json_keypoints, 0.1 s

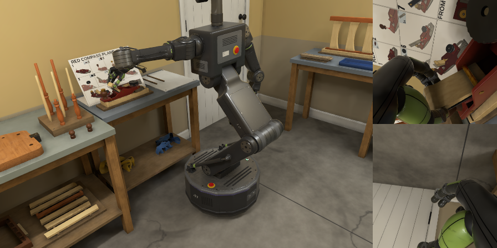R 181 -361 435, 81 -59 4, 15 13 -98, 70, tips 15 5 124, 24 89 125, 6 90 126, -10 40 66, -22 39 60. L 450 454 881, 0 71 -70, -100 1 1, 37, tips 15 -20 124, 24 -73 125, 6 -73 125, -10 -43 56, -22 -42 51. Base. Camera -1033 1173 1443, 67 -57 -48, -68 -73 -7
{"right": {"points": [84.2, -290.6, 429.5, 174.2, -367.4, 478.7, 187.7, -355.4, 390.7], "thumb": [14.8, 4.6, 124.3], "index": [23.9, 89.2, 125.5], "middle": [6.1, 89.5, 125.6], "ring": [-9.9, 40.2, 66.0], "little": [-21.6, 38.8, 59.9]}, "left": {"points": [450.5, 368.4, 965.2, 421.5, 453.7, 881.0, 478.8, 453.4, 880.4], "thumb": [14.9, -20.5, 124.4], "index": [23.7, -72.8, 125.2], "middle": [6.1, -72.7, 125.1], "ring": [-9.9, -43.2, 55.8], "little": [-21.7, -41.6, 50.6]}, "base": [0.0, 0.0, 0.000]}

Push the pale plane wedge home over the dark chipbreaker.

{"right": {"points": [84.1, -290.6, 429.6, 174.2, -367.4, 478.5, 187.6, -355.3, 390.8], "thumb": [14.9, 4.2, 124.6], "index": [23.8, 89.2, 125.8], "middle": [6.1, 89.8, 125.5], "ring": [-10.0, 40.3, 65.8], "little": [-21.4, 38.8, 59.9]}, "left": {"points": [450.2, 361.0, 956.5, 428.9, 446.3, 872.1, 470.9, 446.0, 871.6], "thumb": [17.1, -46.5, 117.4], "index": [22.5, -59.8, 122.2], "middle": [5.7, -60.7, 121.1], "ring": [-10.0, -43.5, 55.7], "little": [-21.1, -40.8, 51.3]}}
